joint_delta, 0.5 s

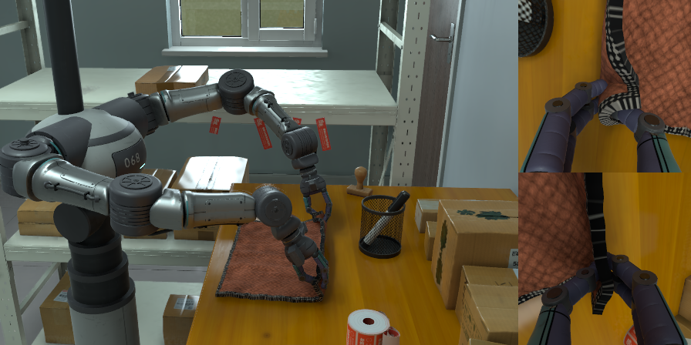R joints 84 11 91 46 75 55 -154, 542 -72 40, 51 16 -85, 83 17 53, 0, tips 0 -5 97, 8 1 98, -8 0 98. L joints 107 34 53 78 -76 -43 54, 476 178 40, 39 -16 -91, -90 -30 -33, 0, tips 0 4 97, 8 -4 97, -8 -2 98. Torso joints 194. Camera 747 -914 589, -33 87 -37, 93 36 0

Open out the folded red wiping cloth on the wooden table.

R538523507548552620504500t500515492i500487493m500488493 L551537490609447491584501t500484491i500511494m500514493 T501
